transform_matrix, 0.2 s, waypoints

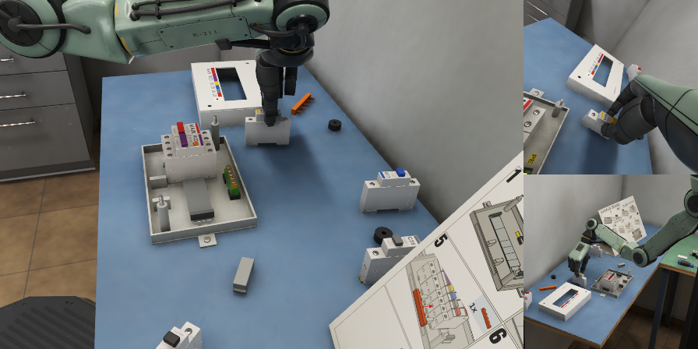R 420 -440 69, 0 0 -100, 86 51 0, 3, tips 20 40 148, 21 71 150, 8 53 86, -13 48 76. Base. Camera -196 -732 451, 71 35 -61, 46 -89 3
matrix: -0.514 0.858 0.003 0.420 0.858 0.514 -0.003 -0.440 -0.004 0.001 -1.000 0.069; gripper: 0.003; thumb: 0.020 0.040 0.148; index: 0.021 0.071 0.150; middle: 0.008 0.053 0.086; ring: -0.013 0.048 0.076
base: 0.000 0.000 0.000

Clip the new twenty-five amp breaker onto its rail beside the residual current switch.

matrix: -0.396 0.918 0.003 0.419 0.918 0.396 -0.003 -0.440 -0.004 0.001 -1.000 0.077; gripper: 0.000; thumb: 0.021 0.055 0.143; index: 0.023 0.056 0.145; middle: 0.008 0.053 0.082; ring: -0.013 0.048 0.074
